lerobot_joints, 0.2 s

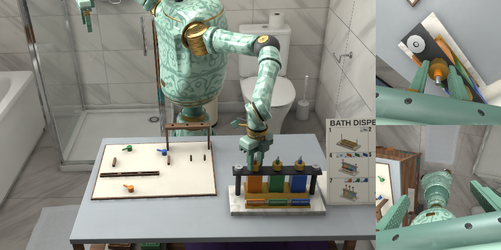R joints 133 27 -103 90 -96 118 -159, 443 -119 439, 0 0 -100, 0 -100 0, 110. L joints 76 122 -101 77 -95 79 -147, 67 743 153, 0 0 -100, -97 -26 0, 33. Torso joints 385. Base. Camera 668 1741 1032, -29 -80 -53, -93 36 -3
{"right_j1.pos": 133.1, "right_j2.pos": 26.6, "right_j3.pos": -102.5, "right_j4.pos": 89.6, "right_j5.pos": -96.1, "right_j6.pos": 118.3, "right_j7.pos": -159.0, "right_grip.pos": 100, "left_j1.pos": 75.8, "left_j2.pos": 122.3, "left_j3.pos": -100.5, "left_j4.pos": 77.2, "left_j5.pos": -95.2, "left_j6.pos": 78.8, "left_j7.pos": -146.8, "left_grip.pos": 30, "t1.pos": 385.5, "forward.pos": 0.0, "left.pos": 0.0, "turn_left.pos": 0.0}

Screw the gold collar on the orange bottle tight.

{"right_j1.pos": 133.1, "right_j2.pos": 26.6, "right_j3.pos": -102.5, "right_j4.pos": 89.6, "right_j5.pos": -96.1, "right_j6.pos": 118.4, "right_j7.pos": -159.0, "right_grip.pos": 100, "left_j1.pos": 75.8, "left_j2.pos": 122.4, "left_j3.pos": -100.4, "left_j4.pos": 77.2, "left_j5.pos": -95.3, "left_j6.pos": 79.0, "left_j7.pos": -121.5, "left_grip.pos": 44, "t1.pos": 385.2, "forward.pos": 0.1, "left.pos": 0.0, "turn_left.pos": 0.0}
